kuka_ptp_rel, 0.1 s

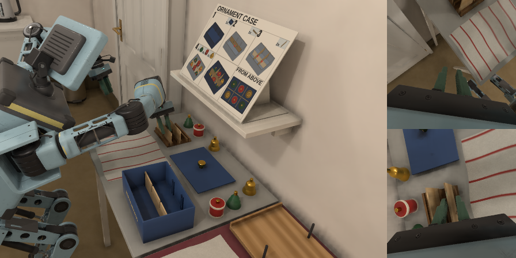R joints 142 5 -100 68 -92 102 -30, 625 -78 846, 15 -38 -91, -99 -3 -15, 22. L joints 13 121 45 127 121 -61 6, 450 224 931, 25 -33 -91, -75 -66 3, 22. Torso joints 230. Base. Camera 146 -1172 1587, 42 74 -52, 89 -46 7

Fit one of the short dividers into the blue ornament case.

R: PTP_REL {A1 -0.40, A2 0.00, A3 0.02, A4 -0.61, A5 0.43, A6 0.18, A7 -0.69}
R: GRIP(0.0)
